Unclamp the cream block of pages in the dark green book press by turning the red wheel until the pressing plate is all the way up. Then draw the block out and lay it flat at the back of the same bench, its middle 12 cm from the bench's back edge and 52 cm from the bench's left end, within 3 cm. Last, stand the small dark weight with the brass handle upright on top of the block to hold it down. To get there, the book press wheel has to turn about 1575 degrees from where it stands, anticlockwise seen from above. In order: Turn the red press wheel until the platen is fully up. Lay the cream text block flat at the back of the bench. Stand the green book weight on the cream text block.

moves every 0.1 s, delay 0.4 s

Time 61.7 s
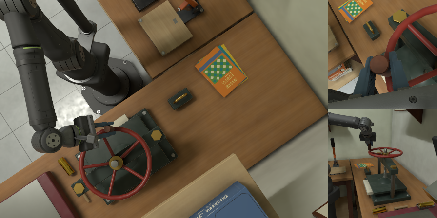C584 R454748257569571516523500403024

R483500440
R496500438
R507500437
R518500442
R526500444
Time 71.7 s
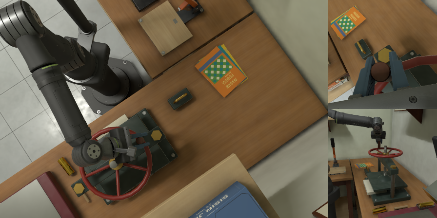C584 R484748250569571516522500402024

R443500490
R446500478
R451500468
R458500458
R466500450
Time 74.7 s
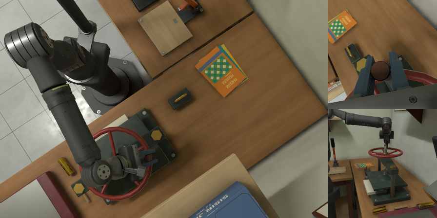C584 R493748236569571516522500402024

R446500519
R443500507
R444500496
R455500489
R466500486
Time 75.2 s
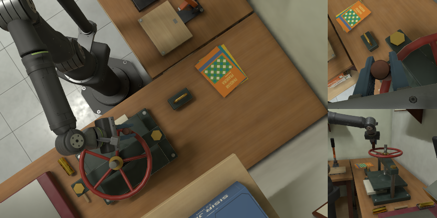C584 R472748257569570516522500402024

R478500487
R485500489
R492500491
R495500492
R498500494
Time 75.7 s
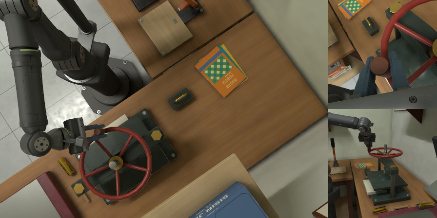C584 R448748255569570516522500402023

hold
hold
R500500495
R499500494
R497500493
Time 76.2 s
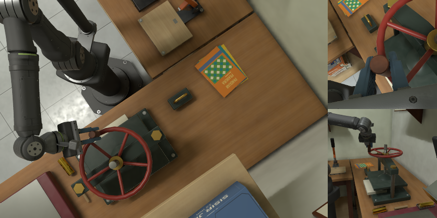C584 R444748253569570516523500403023

R496500492
R497500491
R495500490
R500500499500500500500
hold
hold
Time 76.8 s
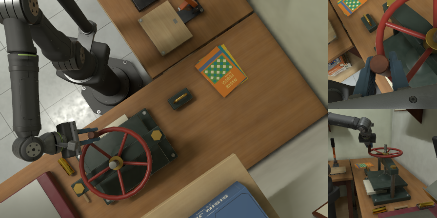C584 R444748252569570516523500403024

hold
hold
hold
R500500500
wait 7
R500500500500500500524
hold
hold
hold
hold
hold
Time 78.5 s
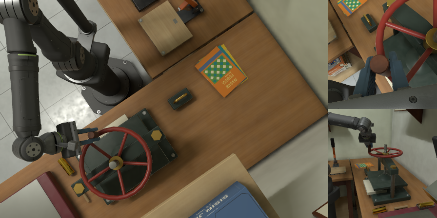C584 R444748252569570516523500403023

R499500500
R491500498499500499500
R481500497497499498500
R473502498493497496500
R468503501488496494500
R468507504485494493500
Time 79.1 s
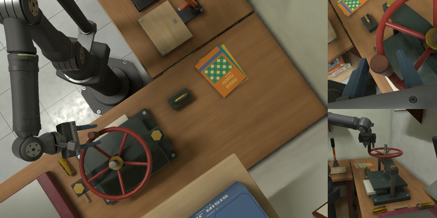C584 R443748252569570516523500403047

R470512506484493493500
R475520505484492495500
R479527506483493496500
R485535507483494497500
R490540508482495498500
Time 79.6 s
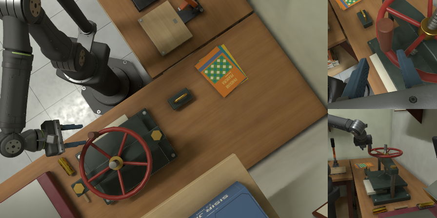C584 R429749252575566509528482406047

R494543507482497499500
R496544508481499499508
R497543509481500500500
R498540510481500500500
R499537509482501500500
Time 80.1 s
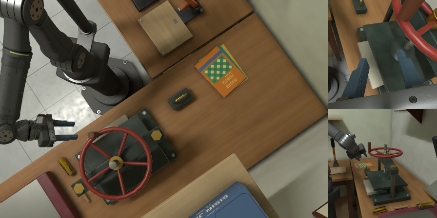C584 R419765256579561498535451420047

R499535508483501499500
R500532506485501499500
R501530505486502499500
R501529504486502498500
R501527502487501498500
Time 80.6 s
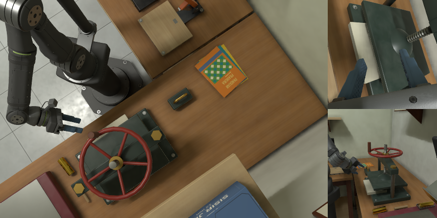C584 R418787260580555478534426442055

R501526501488501498500
R502525502488501497500
R502524501489501497500
R503524500489501497500
R507525498490501497500
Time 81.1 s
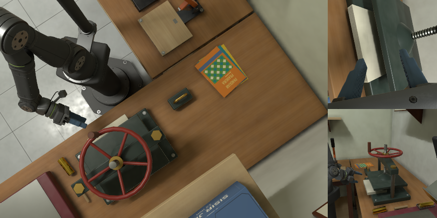C584 R418803263581544462530412462055

R510526495491501497500
R512523494494500498500
R511518495497500499500
R507511497
hold
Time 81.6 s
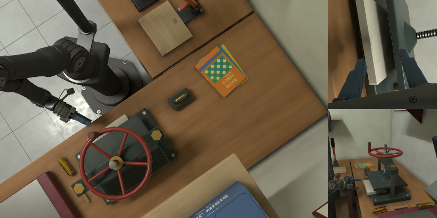C584 R420816263583530452524405481055

hold
hold
hold
R506501497
R512503493
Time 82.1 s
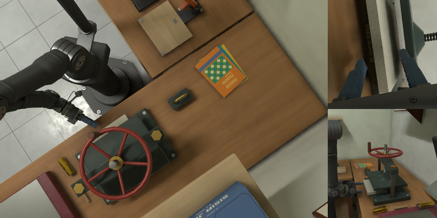C584 R424825261583525451522403486055

R516504491
R517505491
R518506491
R517505491
R515504492
R512503493
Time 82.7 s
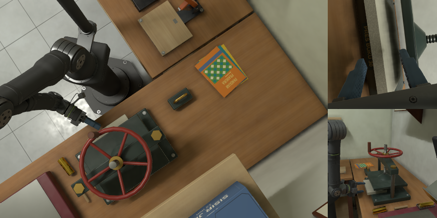C584 R428825258583525451522403486055

R507502496
hold
R500500500
R500500500500499500460
R500500500500499500460
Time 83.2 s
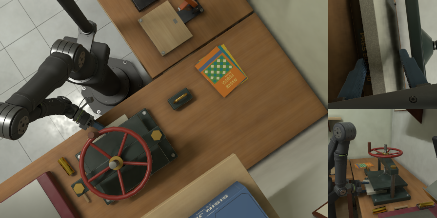C584 R437828254583526451522403486055

R500500500500500500460
hold
R501498499499500499460
hold
R501498498
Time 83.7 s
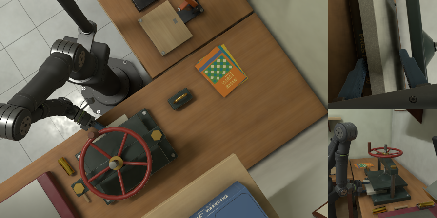C584 R438828254584526451522403486055

R499495500497500498500
R497491504496500496500
R493488511496500494500
R488485516496499493500
R482486518499496496500
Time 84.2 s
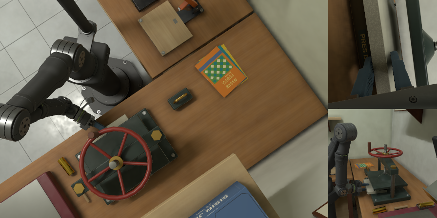C584 R437828254584525451521403486028

R477488520504492500500
R475489520508489502500
R474488518510488503500
R477487516510489504500
R479486517510490504500
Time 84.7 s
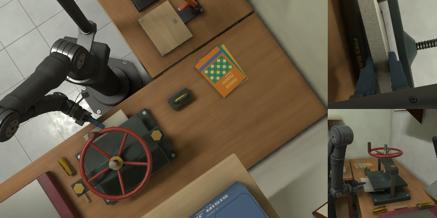C584 R432822260587513452510401491022

R484488515508492503500
R489490512506494502500
R494493506
hold
hold
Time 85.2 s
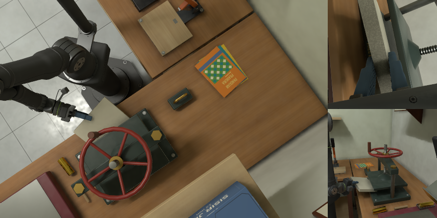C584 R420816270593526474520405476022

hold
R498493506503497499500
R496487512506494499500
R496478519508492500500
R498470523511490501500
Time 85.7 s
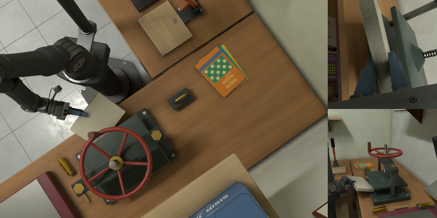C584 R416813273593530481524407472022

R504461524512488501500
R511456522511488500500
R522455520510488500500
R532459516507490499500
R541466511504493497500
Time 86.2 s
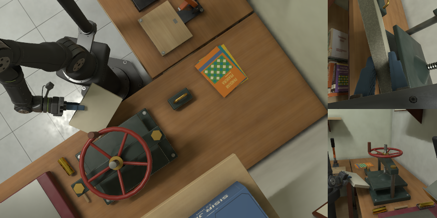C584 R415803282594534499531413462022

R546473508503495497500
R550481504502496498500
R552488501500497498500
R552494499500499499500
R555498498500501501500
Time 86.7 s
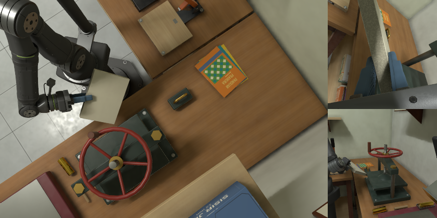C584 R431783291592533521539419456022

R554501497500503502500
R554503497500504502500
R553505497500505503500
R553506496500506504500
R553508495499508505500
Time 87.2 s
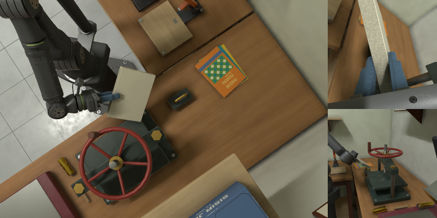C584 R459779292590535524542420457022

R552509493499509505500
R552509491498510505500
R553509488498510506500
R551509485497511506500
R552509482497512505500
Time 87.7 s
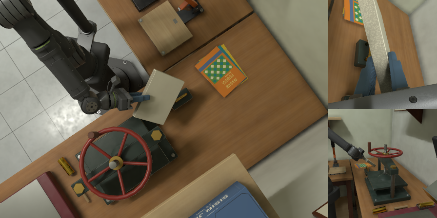C584 R488783290589544514545424452022

R550509480497512504500
R549509476497512504500
R546509473496512504500
R545508471496512503500
R545509468497512503500
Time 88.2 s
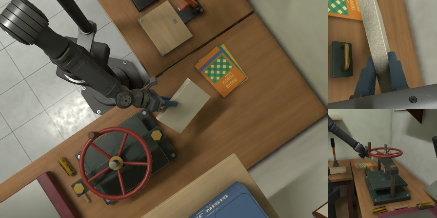C584 R516788283584554494543427446022

R543509466497512502500
R542510464496512502500
R540510463496512502500
R541510461496512501500
R540509460495511500500
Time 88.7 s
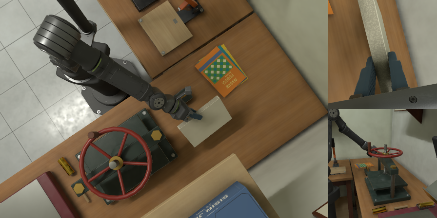C584 R541793268576559473536427441022

R539511459495511499500
R536514460495510499500
R530518465495509499500
R524523472496507499500
R514524482497504500500
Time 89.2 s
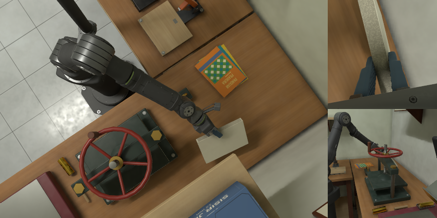C584 R562800249566559454526425440022

R506524490498503500500
R502520496
R501515498499500500522
R500507499
hold
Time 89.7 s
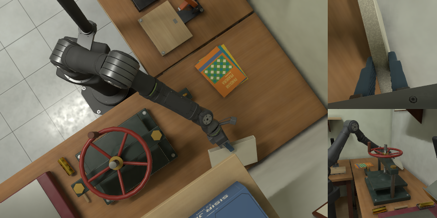C584 R575811235561556444518421441022

R500499500
hold
hold
R500501500500500500500
R499508504502500501500
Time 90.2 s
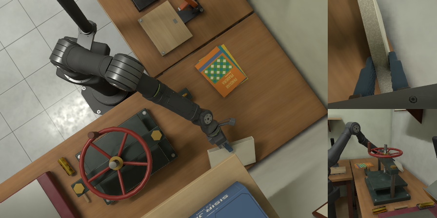C584 R575817235560556443517421441034

R498515508503500501500
R497519510504500501500
R497520510504500501500
R497519510504500501500
R497517509504500502500
